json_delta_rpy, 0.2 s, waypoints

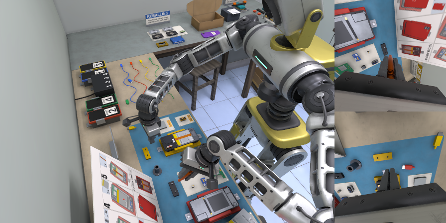R 497 -36 861, 0 0 -100, 25 -97 0, 3. L 415 195 934, 44 -12 -89, 84 -29 46, 14. Base. Camera 523 553 1615, -12 -69 -71, -98 20 -3

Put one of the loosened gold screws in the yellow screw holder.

{"right": {"position": {"x": 23.5, "y": 6.9, "z": -3.5}, "rotation": {"roll": 0.1, "pitch": -0.2, "yaw": -8.7}, "grip": 0.05}, "left": {"position": {"x": -0.2, "y": 0.0, "z": 0.2}, "grip": 0.00}}
